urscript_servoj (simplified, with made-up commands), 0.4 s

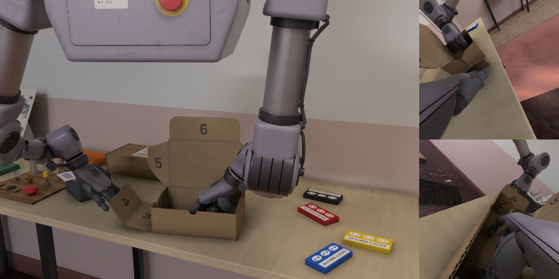R joints -4 -6 77 -148 75 81, 332 -23 10, 0 0 -100, 1 100 0, 40, tips 15 9 117, 24 86 118, 5 43 74, -11 40 66, -27 38 60. L joints -1 29 68 -121 78 71, 344 329 16, 0 15 -99, 0 99 15, 28, tips 54 -104 74, 30 -143 97, 5 -153 103, -20 -145 98, -45 -123 84. Torso joints 587. Base. Camera -650 -213 533, 94 19 -27, 19 -98 -1
right: servoj([-0.0649, -0.1057, 1.3379, -2.5799, 1.3154, 1.4148])
right: rq_move(149)
right: set_thumb([0.015, 0.009, 0.117])
right: set_index([0.024, 0.086, 0.118])
right: set_middle([0.005, 0.043, 0.074])
right: set_ring([-0.011, 0.040, 0.066])
right: set_little([-0.027, 0.038, 0.060])
left: servoj([-0.0201, 0.4978, 1.1937, -2.1132, 1.3544, 1.2424])
left: rq_move(180)
left: set_thumb([0.054, -0.104, 0.074])
left: set_index([0.030, -0.143, 0.097])
left: set_middle([0.005, -0.153, 0.103])
left: set_ring([-0.020, -0.145, 0.098])
left: set_little([-0.045, -0.123, 0.084])
set_torso([0.587])
set_base([0.000, 0.000, 0.0000])

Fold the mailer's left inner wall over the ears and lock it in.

right: servoj([-0.0711, -0.1037, 1.3081, -2.5758, 1.2845, 1.3985])
right: rq_move(151)
right: set_thumb([0.017, 0.010, 0.118])
right: set_index([0.024, 0.085, 0.119])
right: set_middle([0.005, 0.043, 0.075])
left: servoj([-0.0461, 0.4639, 1.2906, -2.1408, 1.3745, 1.3126])
left: rq_move(179)
left: set_thumb([0.055, -0.105, 0.074])
left: set_index([0.030, -0.142, 0.097])
left: set_middle([0.005, -0.154, 0.101])
left: set_little([-0.044, -0.124, 0.084])
set_base([0.000, 0.000, 0.0001])
